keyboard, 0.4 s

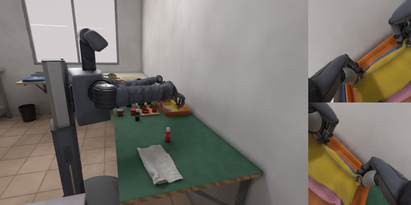R 217 459 1267, 6 100 6, 88 -8 46, 0, tips 16 40 125, 22 53 126, 3 46 125, -13 47 122, -28 49 109. L 172 456 1436, 9 100 -2, -98 9 -19, 0, tips 14 -44 124, 23 -52 126, 2 -50 126, -13 -47 122, -28 -49 109. Base. Camera 522, 1 33 95, 100 -3 0

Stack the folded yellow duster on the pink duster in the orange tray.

R> d13 f16 w3 l1 L> d14 f16 w4 i1 l1
